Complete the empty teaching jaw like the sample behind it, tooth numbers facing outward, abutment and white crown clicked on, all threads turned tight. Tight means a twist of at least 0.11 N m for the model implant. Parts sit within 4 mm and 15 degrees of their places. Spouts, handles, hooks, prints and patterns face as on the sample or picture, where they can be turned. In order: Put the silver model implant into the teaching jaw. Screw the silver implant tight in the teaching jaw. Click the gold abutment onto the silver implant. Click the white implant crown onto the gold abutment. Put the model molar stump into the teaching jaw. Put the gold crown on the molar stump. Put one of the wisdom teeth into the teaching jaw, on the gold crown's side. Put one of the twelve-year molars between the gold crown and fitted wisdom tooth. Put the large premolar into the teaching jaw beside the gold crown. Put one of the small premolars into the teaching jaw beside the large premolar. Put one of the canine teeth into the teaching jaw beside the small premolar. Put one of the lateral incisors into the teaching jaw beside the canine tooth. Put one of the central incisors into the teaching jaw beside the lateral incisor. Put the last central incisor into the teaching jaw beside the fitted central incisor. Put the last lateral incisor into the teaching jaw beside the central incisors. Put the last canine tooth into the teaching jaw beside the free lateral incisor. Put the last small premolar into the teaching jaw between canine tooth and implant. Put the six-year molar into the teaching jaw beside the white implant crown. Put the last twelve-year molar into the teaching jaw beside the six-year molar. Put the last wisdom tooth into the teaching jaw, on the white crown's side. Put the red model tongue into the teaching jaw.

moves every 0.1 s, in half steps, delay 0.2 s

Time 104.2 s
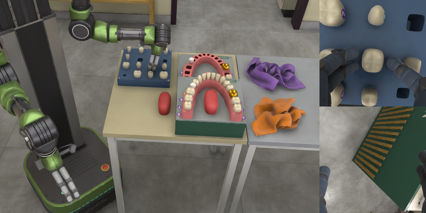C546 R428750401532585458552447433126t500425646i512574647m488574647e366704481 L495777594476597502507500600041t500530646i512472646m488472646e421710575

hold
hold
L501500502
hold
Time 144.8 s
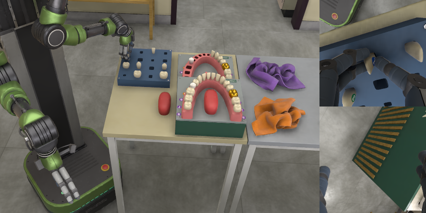C546 R428750401532585458552447433126t500425646i512574647m488574647e366704481 L464778613500600500544500590006t500510644i512487646m488487646e397696540

L561420507500504500500
L613444508500508500500
L652470512500510500500
L665484512500510500500
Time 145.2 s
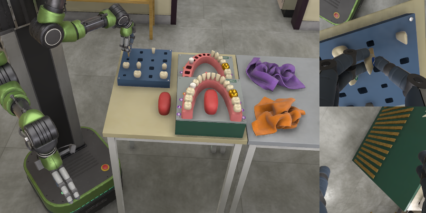C546 R428751401532585458552447433126t500425646i512574647m488574647e366704481 L468765613500600500545500590006t500510644i512487646m488487646e394696543

L668492510500508500500
L668492508500510500500
L668492508500510500500
L666492509499510498500
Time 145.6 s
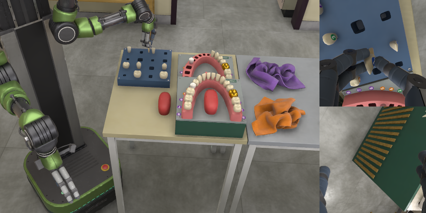C546 R428750402532585458552447433126t500425646i512574647m488574647e367704481 L495761615500600500550500587006t500510644i512487646m488487646e408707564

L664492510499510498500
L664492510499510498500
L664494510499510498500
L662496510499510498500
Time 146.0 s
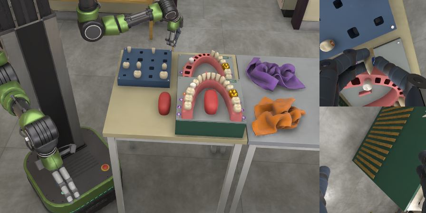C546 R428750401532585458552447433126t500425646i512574647m488574647e366704481 L525760616500600500555500583006t500510644i512487646m488487646e434711576

L653500509499508498500
L636508509499508498500
L593524506
L547536503499504498500
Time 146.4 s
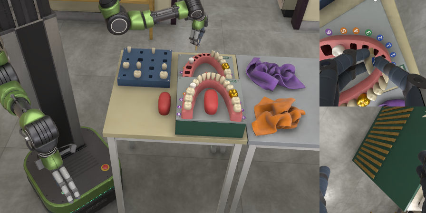C546 R428750402532585458552447433126t500425646i512574647m488574647e366704481 L555760618499600500560500580006t500510644i512487646m488487646e461706582

L513532502
hold
hold
hold
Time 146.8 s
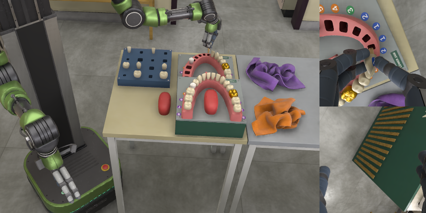C546 R428750402532585458552447433126t500425646i512574647m488574647e366704481 L568765618499600500562501578006t500510644i512487646m488487646e473701585

hold
L498512501
L498524501498498501500
L496532501
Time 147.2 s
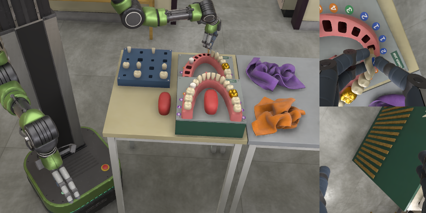C546 R428750402532585458552447433126t500425646i512574647m488574647e366704481 L568766618500600500562500578006t500510644i512487646m488487646e473701585

L497534503
L496536501498500501500
L498536501
L496536501
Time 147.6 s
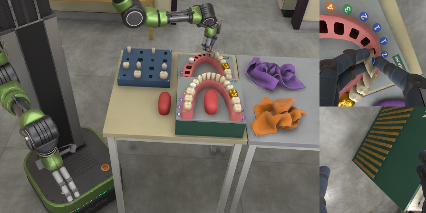C546 R428750402532585458552447433126t500425646i512574647m488574647e366704481 L568771618499600499561501579006t500510644i512487646m488487646e474701585

L496534501t500491497i500509497m500509497
L496522501
hold
Lt500490496i500508498m500508498
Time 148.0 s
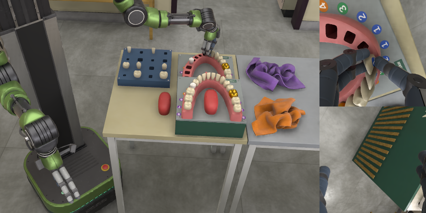C546 R428750401532585458552447433126t500425646i512574647m488574647e366704481 L568777619499600498562502579005t500509644i512487646m488487646e476700586

hold
hold
L495508498t500493497i500506498m500506498
L496500499t500498499i500502499m500502499
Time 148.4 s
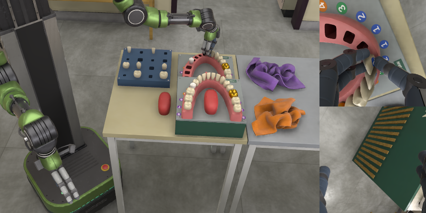C546 R427751401532585458552447433126t500425646i512574647m488574647e366704481 L568777619500600499562501579006t500509644i512487646m488486646e476700586

L496498499t500501500i500499500m500499500
L494494500t500502500i500498500m500498500
L482478502500498500500t500503500i500497500m500497500
L461460503502496499500t500504500i500496500m500495500
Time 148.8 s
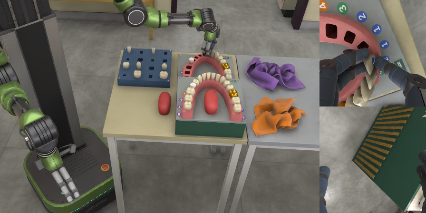C546 R428751401532585458552447433126t500425646i512574647m488574647e366704481 L568777619499600498562502579008t500511644i512486646m488486646e476700586

L422450507502494499500t500510500i500493500m500491500
L384454512502492499500t500509501m500494501
L353464516500488500500m500497501
L339474517500488500500
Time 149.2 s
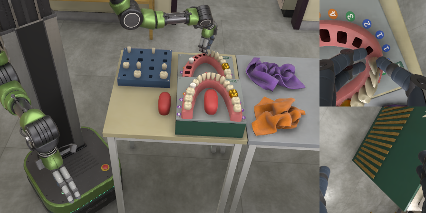C546 R428750402532585458552447433126t500425646i512574647m488574647e366704481 L562772619499600499560501580017t500516645i512482646m488481646e468703585

L333480517500488500500
L331484518500488500500t500501500
L333492517500486500500i500500501
L337504518503486501500
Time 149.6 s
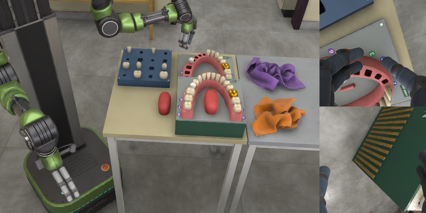C546 R428750402532585458552447433126t500425646i512574647m488574647e366704481 L535766622500600499554501584027t500522645i512478646m488478647e444710579

L353532516503488501500
L378558514501490502500
L420568508501492502500
L460564505
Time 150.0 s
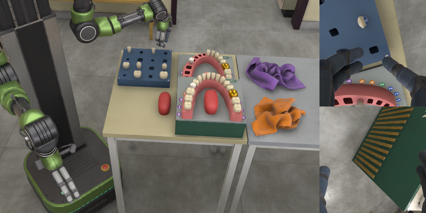C546 R428750401532585458552447433126t500425646i512574647m488574647e366704481 L507767625501600500547500588028t500523645i512478647m488478647e422710569

L488540502
L496520501
hold
hold
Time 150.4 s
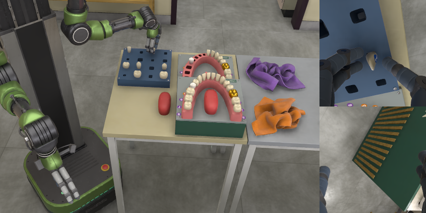C546 R428750401532585458552447433126t500425646i512574647m488574647e367704481 L497777626500600500544500590028t500523645i512478647m488478647e417709565

hold
L501500502t500496500i500505500m500504500
L501502502t500495500i500506500m500505500
Li500506500m500505500
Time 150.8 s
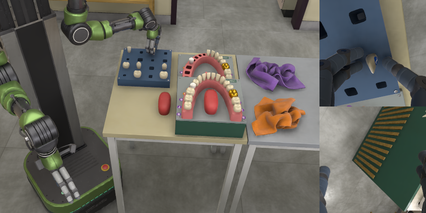C546 R428750401532585458552447433126t500425646i512574647m488574647e367704481 L496779626500600500544500590028t500523645i512478647m488478647e417709565

Lt500495500i500506500m500505500
Lt500495500i500506500m500505500
Lt500495500i500506500m500505500
Lt500495500i500506499m500505500
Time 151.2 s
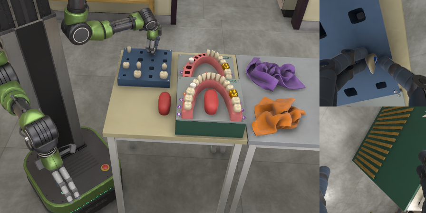C546 R428750401532585458552447433126t500425646i512574647m488574647e366704481 L497779626500600500544500590017t500518645i512484647m488483647e417709565

Lt500498500i500506499m500505500
Lt500501500i500501499m500503500
Lt500495498i500504498m500503498
Lt500489496i500507497m500505497
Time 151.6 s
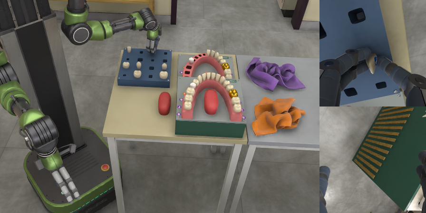C546 R428750401532585458552447433126t500425646i512574647m488574647e366704481 L497779626500600500544500590009t500514646i512489647m488488647e417709565

L499494503
L498482501t500491497
L500466500499498498500m500506498
L502442499t500493497
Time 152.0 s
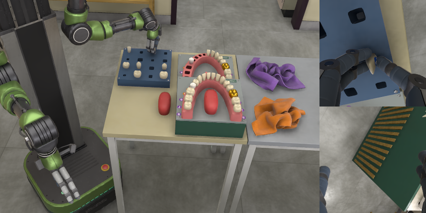C546 R428750401532585458552447433126t500425646i512574647m488574647e366704481 L497779626500600500544500590006t500512645i512490647m488488646e417709565

L508420499500496500500
L539404497500492500500
L576404493500490500500
L614430488500488500500t500491496i500508497m500507497
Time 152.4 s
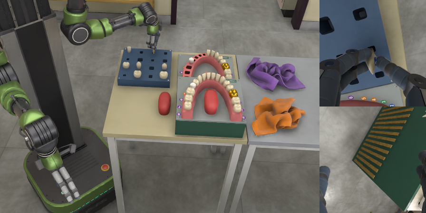C546 R428750401532585458552447433126t500425646i512574647m488574647e366704481 L497770626500600500543500590006t500512645i512490647m488488646e416709565

L637462485498488501500m500508497
L649492485498486501500
L651508484498486501500t500493497i500507498m500506498
L650516483500488500500t500492497
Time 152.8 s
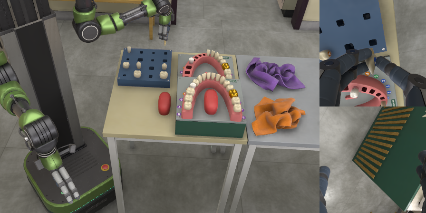C546 R428750401532585458552447433126t500425646i512574647m488574647e366704481 L515757624500600500537499593006t500512645i512490647m488488646e429711574

L648518481500488500500t500491496i500508497m500507497
L638520484499488498500t500490496i500509496m500509497
L624524485499490498500i500510496
L590528491501492497500t500489495
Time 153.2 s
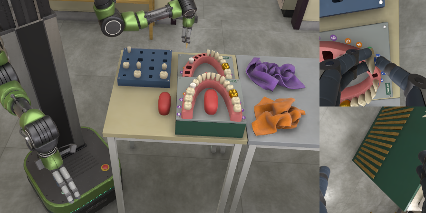C546 R428750401532585458552447433126t500425646i512574647m488574647e366704481 L542760621499600500529500596006t500512645i512490647m488488646e454708581

L557528493
L526518495
L508506499499498498500t500491496i500508497m500507497
Lt500493498i500506498m500506498
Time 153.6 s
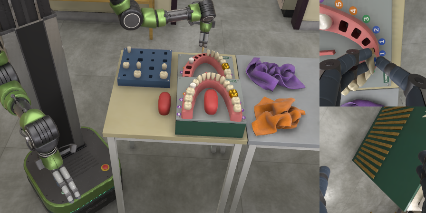C546 R428750402532585458552447433126t500425646i512574647m488574647e366704481 L561765619499600500524500597005t500512645i512490647m488489646e472702584

L496498501t500493497
hold
L498500501
L498510501
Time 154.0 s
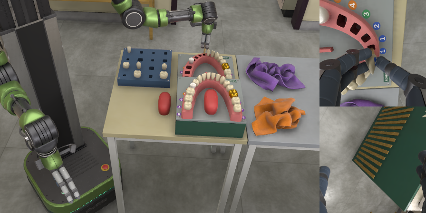C546 R428750402532585458552447433126t500425646i512574647m488574647e366704481 L562766619500600500523500597006t500512645i512490647m488488647e474701584

L497522499
L497532499
L497536499500500500500
L498536501
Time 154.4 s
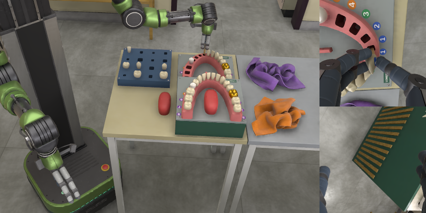C546 R428750402532585458552447433126t500425646i512574647m488574647e366704481 L562768619500600500523500597006t500512645i512490647m488488647e474701584

L498536501
L498536501i500507497m500507497
L496534499t500491497i500508497m500508497
L498524501t500490496i500509496
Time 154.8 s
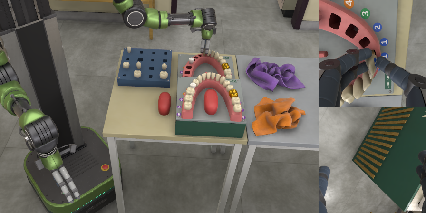C546 R428750401532585458552447433126t500425646i512574647m488574647e366704481 L562774619500600500523500597006t500512645i512490647m488488647e475700584

Lt500490496m500509497
hold
hold
L498508501t500492497i500507498m500506498
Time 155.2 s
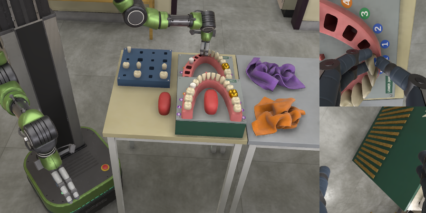C546 R427750401532585458552447433126t500425646i512574647m488574647e366704481 L562777619500600500523500597005t500512644i512491646m488489646e477700585

L498500501t500498499i500502499m500502499
L498496501t500501500i500499500m500499500
L496494501t500502500i500498500m500498500
L485478501t500503500i500497500m500497500
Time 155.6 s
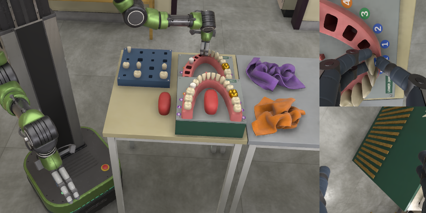C546 R427751401532585458552447433126t500425646i512574647m488574647e366704481 L562777619500600500523500597006t500512644i512490646m488489646e476700584

L467462503t500504500i500496500m500496500
L427456508t500509500i500489500m500491500
L387462511
L357474515500502500500i500493500
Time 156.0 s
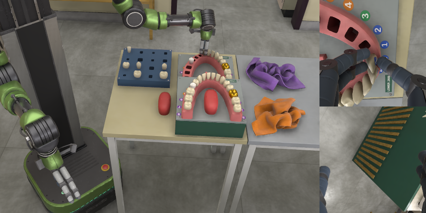C546 R428750402532585458552447433126t500425646i512574647m488574647e366704481 L560774619500600500523500597012t500516645i512487646m488485646e473702584

L345484515t500502501
L339490517t500501501
L338494515
L339496517
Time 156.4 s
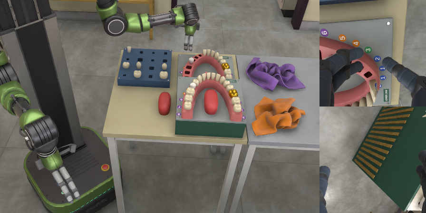C546 R428750402532585458552447433126t500425646i512574647m488574647e366704481 L539769621500600500524500597028t500523645i512478646m488478646e451709580

L340496514500502500500
L339496517
L341496516
L341502516
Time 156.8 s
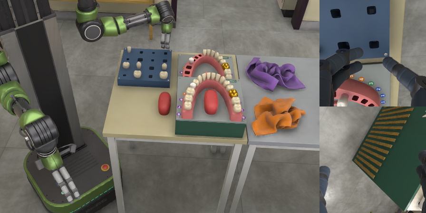C546 R428750401532585458552447433126t500425646i512574647m488574647e366704481 L510768624501600500524500597029t500524646i512478646m488477646e426711572

L345510515501502502500
L357528515
L379544512
L420554508
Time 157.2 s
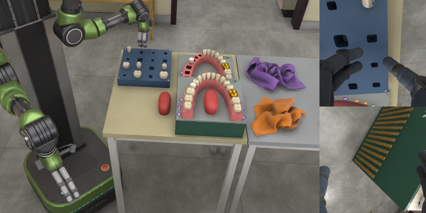C546 R428750401532585458552447433126t500425646i512574647m488574647e367704481 L482768627501600500525500597029t500524646i512478646m488477646e410706557

L460554505
L485536505
L495518504
hold
